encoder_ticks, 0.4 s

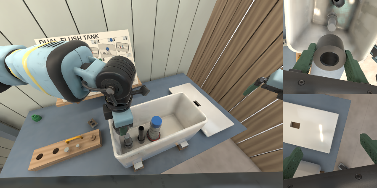R joints 146 87 -107 124 -100 98 79, 408 -472 330, 24 -24 -94, -70 -71 0, 110. L joints 125 23 -92 122 -78 93 29, 346 69 280, -3 11 -99, -94 -34 -1, 52. Torso joints 428. Base. Head -1 47. Camera 182 -2 617, 68 -1 -73, -2 -100 0
3712,3032,832,3454,912,3168,2944,110,3467,2309,1003,3437,1164,3104,2374,52,428,0,0,2048,2037,2583

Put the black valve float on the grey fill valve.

3712,3033,833,3454,913,3168,2944,110,3417,2292,951,3429,1088,3067,2379,42,428,0,0,2048,2036,2583
